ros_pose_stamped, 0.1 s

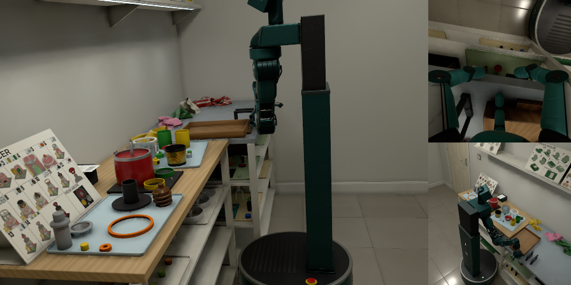R 165 -466 783, 13 -5 -99, 35 93 0, 60, tips 0 -37 143, 32 19 143, -36 21 145. Base. Camera -106 1773 1320, 23 -94 -26, -97 -22 -9
pose: {position: {x: 0.1647, y: -0.4662, z: 0.7832}, orientation: {x: 0.180, y: 0.981, z: -0.012, w: 0.069}}
gripper: {position: 0.0603}
thumb: {thumb_x: 0.0000, thumb_y: -0.0370, thumb_z: 0.1434}
index: {index_x: 0.0323, index_y: 0.0186, index_z: 0.1434}
middle: {middle_x: -0.0355, middle_y: 0.0205, middle_z: 0.1452}
base: {forward: 0.0000, left: 0.0000, turn_left: 0.000}

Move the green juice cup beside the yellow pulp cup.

pose: {position: {x: 0.1646, y: -0.4630, z: 0.7731}, orientation: {x: 0.181, y: 0.982, z: -0.013, w: 0.052}}
gripper: {position: 0.0601}
thumb: {thumb_x: 0.0000, thumb_y: -0.0368, thumb_z: 0.1433}
index: {index_x: 0.0323, index_y: 0.0182, index_z: 0.1433}
middle: {middle_x: -0.0353, middle_y: 0.0204, middle_z: 0.1476}
